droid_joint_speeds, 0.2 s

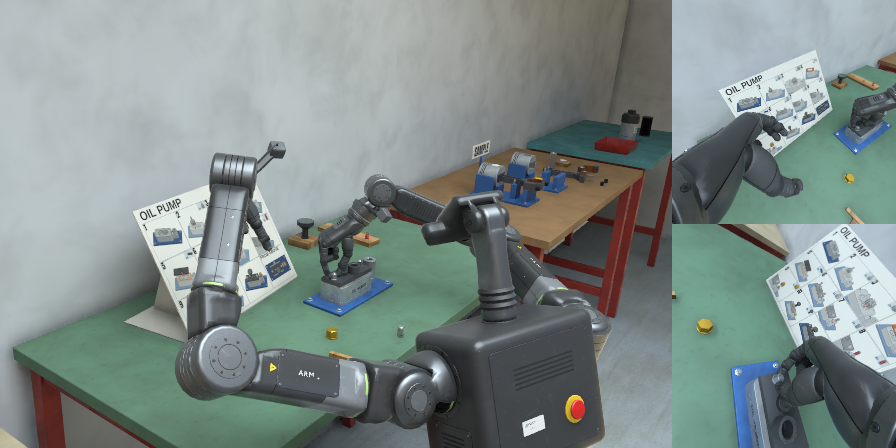R joints 123 14 -74 72 103 -76 -11, 597 54 80, 0 -1 -100, 31 95 -1, 0, tips 13 38 124, 18 59 125, 6 45 63, -10 42 56, -22 42 51. L joints 3 109 69 97 115 -89 52, 457 332 260, 8 -50 -86, -99 -17 1, 70, tips 15 -4 125, 24 -89 126, 6 -89 126, -10 -40 66, -22 -39 60. Torso joints 79. Base. Camera -636 844 714, 80 -51 -33, -52 -85 5

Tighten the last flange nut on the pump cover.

[0.06, 0.05, -0.07, 0.18, -0.18, 0.09, 0.49, 1.00, -0.005, -0.037, 0.024, -0.011, 0.029, 0.021, 0.000, 0.005, -0.005, 0.001, 0.002, -0.005, 0.000, 0.000, 0.000, 0.01, -0.01, 0.00, 0.00, 0.00, -0.01, 0.00, 0.27, 0.000, 0.000, 0.000, 0.000, 0.000, 0.000, 0.000, 0.000, 0.000, 0.000, 0.000, 0.000, 0.000, 0.000, 0.000, 0.000, 0.000, 0.000, 0.00]
